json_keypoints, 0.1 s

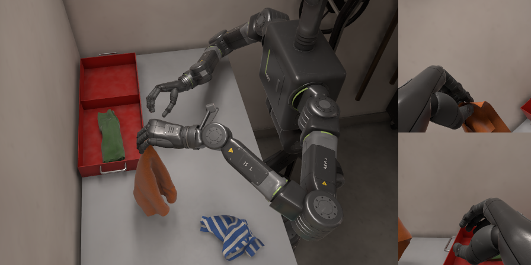R 461 -41 211, 48 71 -51, 84 -21 50, 29, tips 15 25 125, 21 69 125, 4 69 125, -13 69 122, -28 71 109. L 518 211 379, 60 -23 -77, -73 25 -64, 0, tips 15 -35 123, 21 -47 125, 4 -45 124, -13 -47 121, -28 -49 109. Base. Camera 488 869 1234, -12 -61 -79, -98 18 0
{"right": {"points": [403.2, -126.6, 271.9, 439.8, -35.8, 198.3, 481.4, -46.0, 223.1], "thumb": [14.8, 24.6, 124.5], "index": [20.8, 68.9, 124.9], "middle": [4.2, 69.1, 125.3], "ring": [-12.7, 69.3, 121.7], "little": [-27.9, 70.9, 108.8]}, "left": {"points": [446.7, 238.8, 471.2, 510.9, 213.7, 372.4, 525.4, 208.6, 385.2], "thumb": [15.3, -35.2, 123.0], "index": [21.4, -47.5, 124.7], "middle": [4.1, -44.7, 124.2], "ring": [-12.8, -47.2, 121.2], "little": [-27.9, -48.9, 108.7]}, "base": [0.0, 0.0, 0.000]}

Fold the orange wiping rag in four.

{"right": {"points": [392.7, -126.7, 262.2, 429.0, -27.9, 199.8, 470.1, -40.3, 223.1], "thumb": [15.4, 24.8, 124.2], "index": [20.8, 69.1, 124.9], "middle": [4.1, 69.5, 124.9], "ring": [-12.7, 69.0, 121.7], "little": [-27.8, 71.1, 108.9]}, "left": {"points": [434.0, 229.2, 503.2, 504.7, 198.1, 410.8, 517.8, 192.6, 424.9], "thumb": [20.2, -71.1, 104.6], "index": [17.7, -25.1, 112.8], "middle": [5.5, -35.1, 118.0], "ring": [-12.8, -47.1, 121.2], "little": [-27.8, -48.9, 108.7]}}
